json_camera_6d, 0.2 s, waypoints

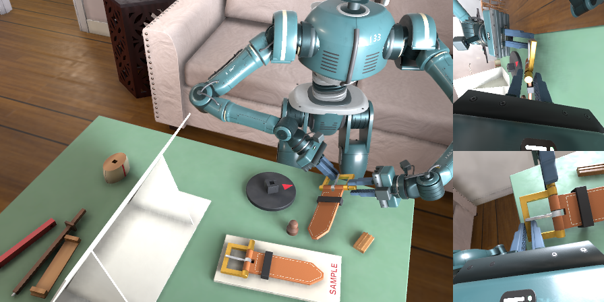R 336 73 1328, 73 68 9, -47 60 -65, 12. L 374 107 1243, -77 7 63, 35 87 33, 23. Base. Camera 979, 0 -74 -67
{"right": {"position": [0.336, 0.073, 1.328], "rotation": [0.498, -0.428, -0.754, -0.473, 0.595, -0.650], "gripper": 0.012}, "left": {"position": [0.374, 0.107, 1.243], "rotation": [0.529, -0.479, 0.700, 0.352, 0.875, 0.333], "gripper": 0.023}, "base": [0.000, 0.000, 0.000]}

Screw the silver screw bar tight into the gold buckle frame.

{"right": {"position": [0.336, 0.073, 1.328], "rotation": [0.496, -0.431, -0.753, -0.473, 0.593, -0.651], "gripper": 0.000}, "left": {"position": [0.374, 0.106, 1.243], "rotation": [0.531, -0.477, 0.700, 0.350, 0.876, 0.331], "gripper": 0.000}, "base": [0.000, 0.000, 0.000]}
